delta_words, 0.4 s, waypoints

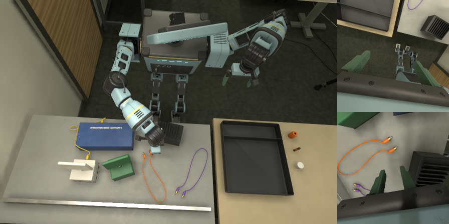R -13 1093 307, 1 100 0, -10 0 100, 36. L 370 801 548, 0 100 0, -100 0 4, 110. Base. Camera 1234, 5 90 43, 100 -5 0

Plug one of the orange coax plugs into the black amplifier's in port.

R left 12 away 4 cw 23 L right 0 B500500500
